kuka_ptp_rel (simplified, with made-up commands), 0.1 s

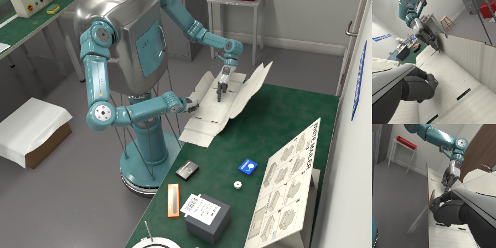R joints 40 53 -70 113 72 -38 -16, 345 -114 826, -13 17 -98, 42 90 10, 0, tips 34 79 93, 25 109 123, 5 40 64. L joints 29 19 -30 87 64 -77 -63, 438 88 808, 2 -9 -100, -3 100 -9, 0, tips 33 -79 92, 20 -103 125, 5 -40 64. Torso joints 337. Base. Camera 907 -1127 1880, -36 62 -69, 91 41 -10

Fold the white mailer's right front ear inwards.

R: PTP_REL {A1 0.18, A2 0.10, A3 0.07, A4 -0.01, A5 0.33, A6 -0.11, A7 -0.16}
R: SET_thumb({thumb_x -0.2, thumb_y -0.3, thumb_z -1.0})
R: SET_index({index_x -2.8, index_y -0.8, index_z 0.8})
